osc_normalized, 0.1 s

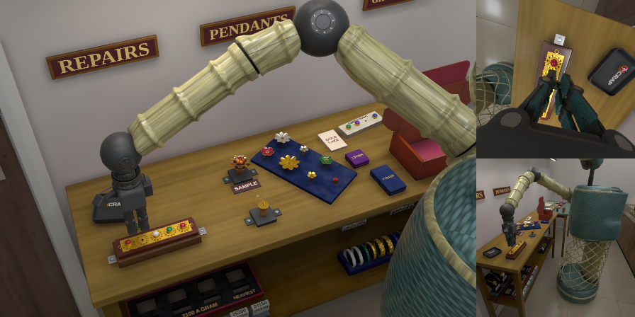R 724 271 94, 0 0 -100, 89 -45 0, 11. Base. Camera -14 701 1095, 49 -52 -70, -73 -68 -1

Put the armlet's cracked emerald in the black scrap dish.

[0.138, -0.028, 0.004, 0.000, -0.002, -0.049, 0.99, 0.000, 0.000, 0.000]
